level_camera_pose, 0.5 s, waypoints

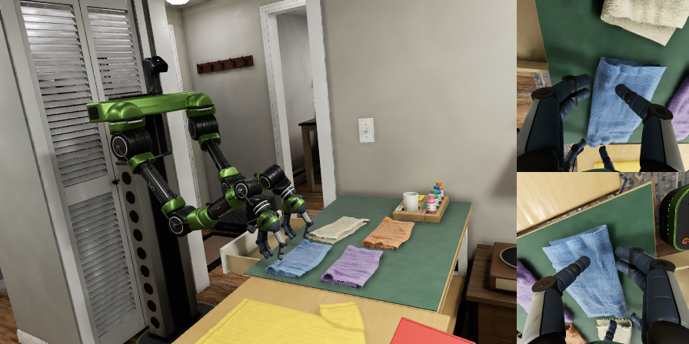R -16 564 1248, 5 100 -5, -69 7 72, 36, tips 0 -27 145, 12 26 146, -12 26 147. L 82 561 1389, 6 100 -4, 85 -7 -52, 35, tips 0 27 146, 12 -26 147, -12 -26 147. Base. Camera 1437, -3 22 98, 99 12 0
R496641562505600495431507572036t500500500i500500500m500500500 L521640597506600496585493448035t500500500i500500500m500500500 B500500500

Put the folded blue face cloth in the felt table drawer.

R497649562506600494431508572036m500501500 L522648597m500501500
